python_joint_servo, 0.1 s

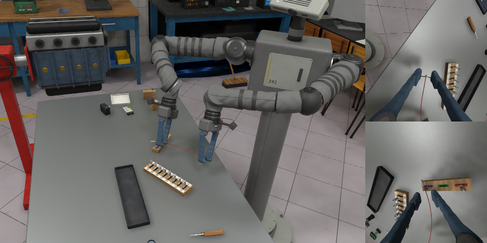R joints 34 88 -45 124 -134 79 -69, 449 -447 53, 34 -3 -94, -94 7 -34, 30. L joints 87 -20 -97 70 -145 102 126, 501 -239 65, 39 2 -92, 84 -42 35, 27. Camera 1464 -39 878, -80 -25 -55, -33 94 4
right.servo_j([0.591, 1.532, -0.782, 2.158, -2.342, 1.384, -1.199])
right.gripper.move(0.030)
left.servo_j([1.520, -0.351, -1.698, 1.214, -2.533, 1.785, 2.203])
left.gripper.move(0.027)

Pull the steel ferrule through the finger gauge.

right.servo_j([0.575, 1.572, -0.790, 2.106, -2.275, 1.308, -1.241])
left.gripper.move(0.021)
